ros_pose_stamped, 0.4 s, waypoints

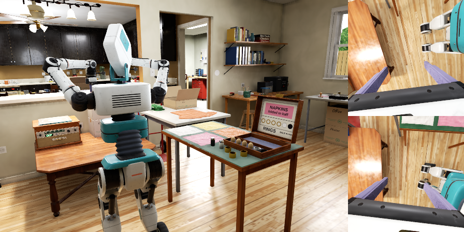R 419 -130 359, 0 0 -100, -100 0 0, 128. L 419 119 338, 0 0 -100, -100 0 0, 128. Base. Camera -1379 345 578, 88 -43 -21, -44 -90 -2
right_pose: {position: {x: 0.4191, y: -0.1300, z: 0.3587}, orientation: {x: -0.706, y: 0.708, z: 0.000, w: 0.002}}
right_gripper: {position: 0.1280}
left_pose: {position: {x: 0.4186, y: 0.1189, z: 0.3381}, orientation: {x: -0.708, y: 0.706, z: 0.000, w: 0.003}}
left_gripper: {position: 0.1280}
base: {forward: 0.0000, left: 0.0000, turn_left: 0.000}

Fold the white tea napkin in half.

right_pose: {position: {x: 0.4202, y: -0.1309, z: 0.3585}, orientation: {x: -0.706, y: 0.708, z: 0.001, w: 0.001}}
left_pose: {position: {x: 0.4197, y: 0.1174, z: 0.3375}, orientation: {x: -0.708, y: 0.706, z: 0.001, w: 0.002}}
base: {forward: 0.0267, left: -0.0022, turn_left: -0.174}
